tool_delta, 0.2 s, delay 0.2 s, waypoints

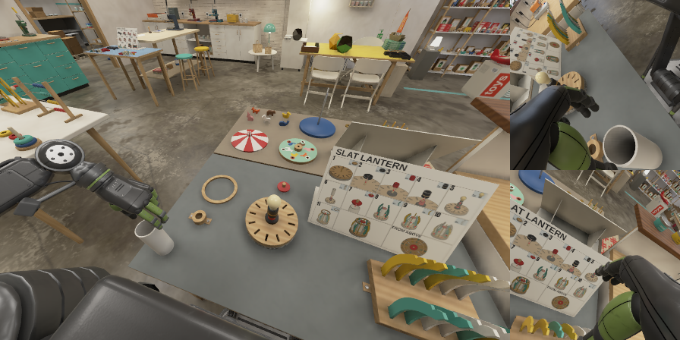R 423 218 134, 1 100 1, 53 -1 85, 96, tips 15 -12 123, 21 106 124, 4 106 125, -13 107 122, -28 104 102. L -298 429 229, 2 100 2, -97 2 25, 74, tips 15 -2 124, 24 -92 125, 6 -92 125, -10 -40 66, -21 -39 59. Base. Head 17 46. Camera 1415, 0 72 70, 100 0 0

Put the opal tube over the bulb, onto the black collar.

R500500500500500499500 L508512505499501494499t500499500i500500500m500501500r500499499l501500499 B500500500 E499500
